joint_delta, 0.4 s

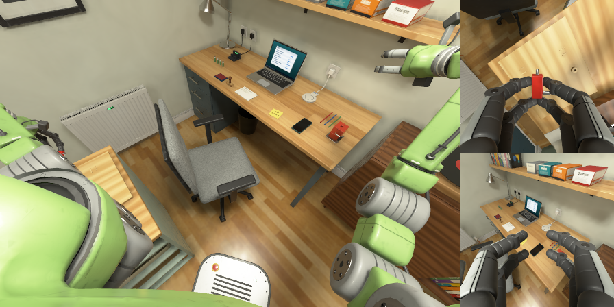R joints 20 32 50 66 64 -108 108, 727 -302 452, 87 20 -45, 22 -97 0, 30, tips 18 -23 147, 18 23 147, -18 23 147, -18 -23 147. L joints 69 36 65 10 66 -152 18, 289 703 220, 2 -5 -100, -93 -38 0, 13, tips 19 14 146, 18 -15 146, -18 -5 146, -18 6 146. Torso joints 734. Base. Head 15 54. Camera 106 22 711, 57 15 -81, 26 -97 0

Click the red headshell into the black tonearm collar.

R499501498499498502499501t500500500i500500500m500500500r500500500 L499501498500500501500487t500490496i500514495m500513493r500487493 B474457618
